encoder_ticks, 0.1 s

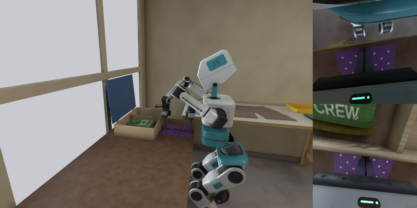R joints 124 17 -129 98 -58 62 61, 449 -89 14, 0 0 -100, 0 -100 0, 2. L joints 120 -9 -103 112 -66 64 112, 229 -88 14, 0 0 -100, 0 100 0, 2. Torso joints 204. Base. Camera 173 1303 631, 24 -93 -27, -97 -25 0
3455,2244,578,3167,1389,2754,2747,2,3418,1943,876,3320,1293,2776,3323,2,204,0,0,2048

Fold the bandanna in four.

3477,2253,595,3162,1408,2785,2736,0,3435,1956,908,3310,1323,2807,3307,0,204,0,0,2048
